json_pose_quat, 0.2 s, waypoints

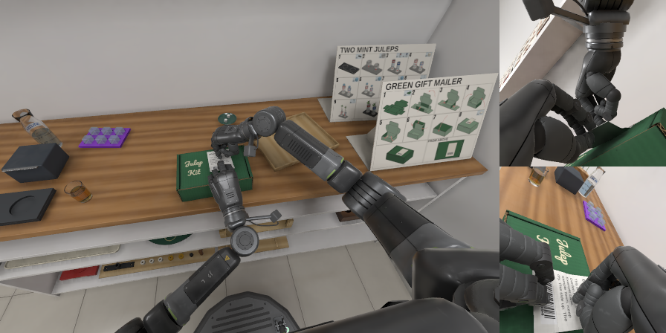R 557 -22 885, 11 21 -97, 46 86 24, 0, tips 21 44 80, 17 48 124, 6 43 74, -10 40 66, -22 39 60. L 486 -23 898, 91 15 -38, -37 -6 -93, 0, tips 15 -40 124, 24 -51 125, 6 -54 125, -10 -41 59, -21 -41 53. Base. Head -12 48. Camera 86 -17 1385, 63 -14 -77, -21 -98 1
{"right": {"position": [0.557, -0.022, 0.885], "rotation": [0.030, 0.240, 0.963, 0.116], "gripper": 0.000, "thumb": [0.021, 0.044, 0.080], "index": [0.017, 0.048, 0.124], "middle": [0.006, 0.043, 0.074], "ring": [-0.010, 0.040, 0.066], "little": [-0.022, 0.039, 0.060]}, "left": {"position": [0.486, -0.023, 0.898], "rotation": [0.427, -0.632, 0.537, -0.360], "gripper": 0.000, "thumb": [0.015, -0.040, 0.124], "index": [0.024, -0.051, 0.125], "middle": [0.006, -0.054, 0.125], "ring": [-0.010, -0.041, 0.059], "little": [-0.021, -0.041, 0.053]}, "base": [0.000, 0.000, 0.000], "head": [-0.207, 0.839]}

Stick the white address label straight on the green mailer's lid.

{"right": {"position": [0.557, -0.022, 0.873], "rotation": [0.031, 0.241, 0.963, 0.116], "thumb": [0.021, 0.044, 0.081], "index": [0.016, 0.051, 0.125], "middle": [0.006, 0.043, 0.075]}, "left": {"position": [0.486, -0.024, 0.899], "thumb": [0.016, -0.045, 0.122], "index": [0.023, -0.049, 0.124], "middle": [0.006, -0.053, 0.124], "ring": [-0.010, -0.041, 0.060], "little": [-0.021, -0.041, 0.054]}}
